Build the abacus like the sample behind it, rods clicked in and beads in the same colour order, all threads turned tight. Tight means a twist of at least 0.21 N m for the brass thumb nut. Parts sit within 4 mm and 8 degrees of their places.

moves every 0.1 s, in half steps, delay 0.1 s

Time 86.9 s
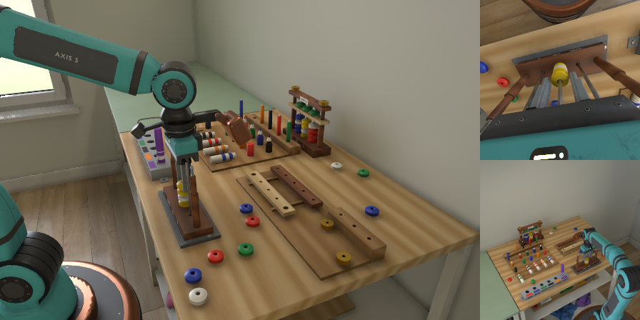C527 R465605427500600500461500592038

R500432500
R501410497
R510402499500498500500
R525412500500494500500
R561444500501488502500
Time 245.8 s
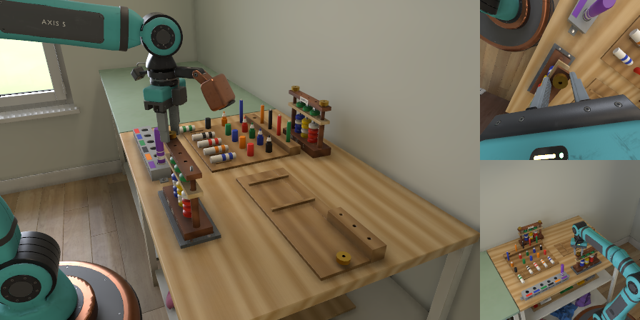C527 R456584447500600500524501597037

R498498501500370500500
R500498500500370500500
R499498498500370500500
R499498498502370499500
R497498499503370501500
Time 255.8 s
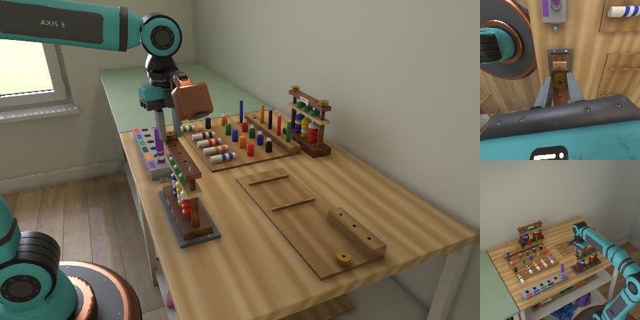C527 R456584447500600500582500557027

R499498498500514500500
R499498498500514500500
R497498499500514500500
R497498499500514500500
R497498499500516500500
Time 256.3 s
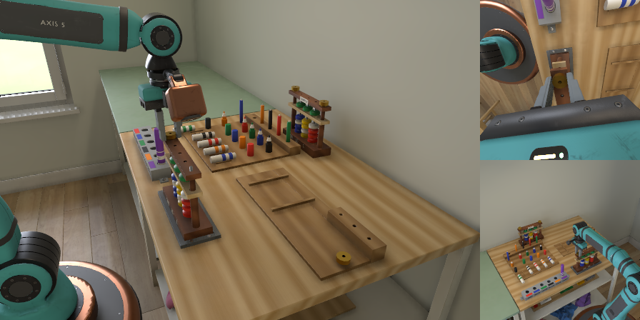C527 R456584447500600500588500548027

R497500499500524500500
R497500499500532500500
R497498499498538501500
R497498499498540501500
R500498500500540500500
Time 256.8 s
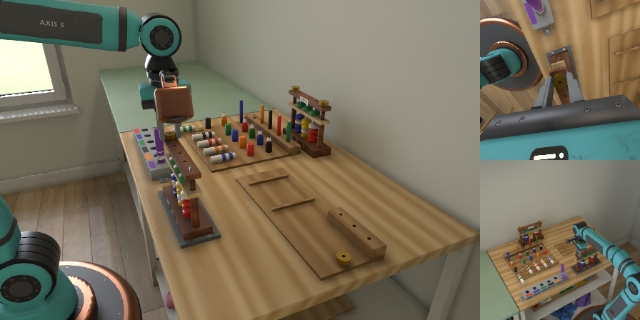C527 R456584447500600500596500529026

R499498498500540500500
R497498499500500500500
R497498499
hold
hold
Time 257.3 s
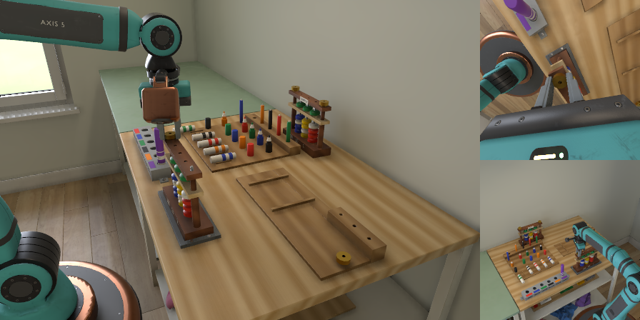C527 R456584447500600500599500515026

hold
R497498499500498500519
hold
hold
hold
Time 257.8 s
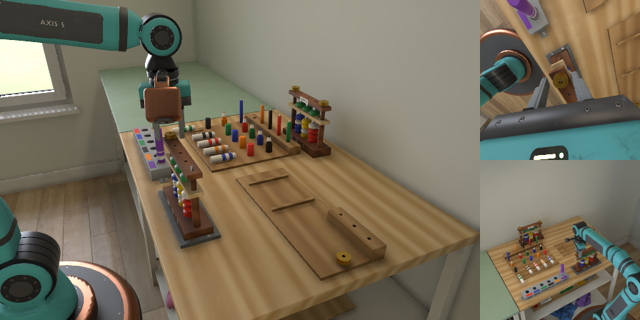C527 R456584447500600500599500517044

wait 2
R500486500
R505472496500496500500
R523458481500482500500
R547456464500464500500
R577472443500442500500
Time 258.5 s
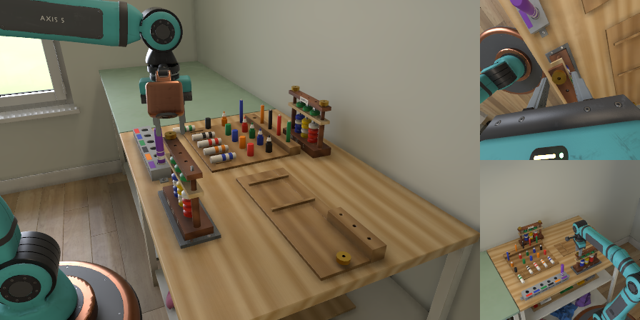C527 R457580446500600500598500521044

R601492426500426500500
R615512417500418500500
R620524413500414500500
R620532413499414498500
R618536414499414498500
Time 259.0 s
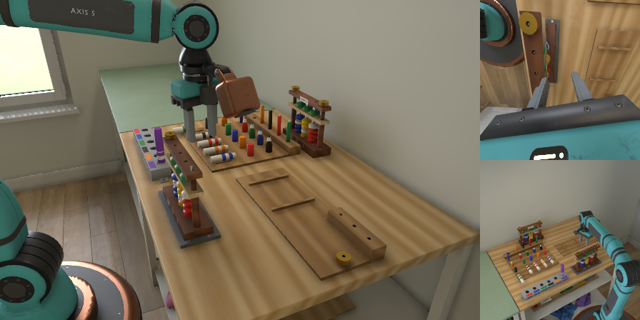C527 R479579431499600500573500569044

R618538414499414498500
R618538414499414498500
R618538414499414498500
R616538414499414498500
R617538416499414498500
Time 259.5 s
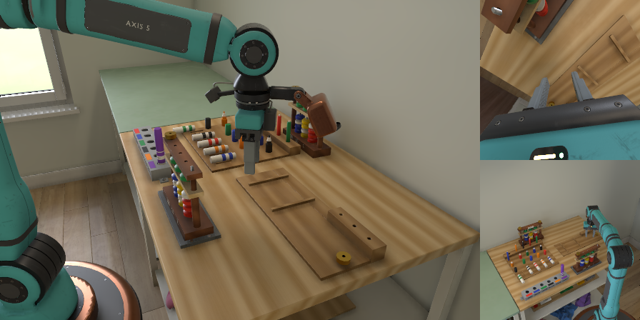C527 R506587411499600500513500599044

R617538416499416498500
R615542417499416498500
R611548418499418498500
R602558428500424500500
R588564437500436500500
